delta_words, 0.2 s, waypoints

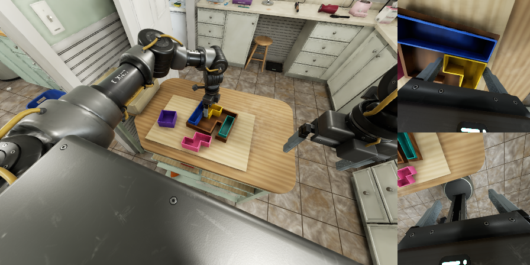R 280 306 130, 0 100 0, 92 0 -39, 110. L 63 575 531, 0 100 0, 46 0 89, 94. Base. Head 23 57. Camera 633, 0 84 54, 100 0 0

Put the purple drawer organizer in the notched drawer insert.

R right 0 L left 1 up 11 tipaway 0 open 7 B500500500 E500500
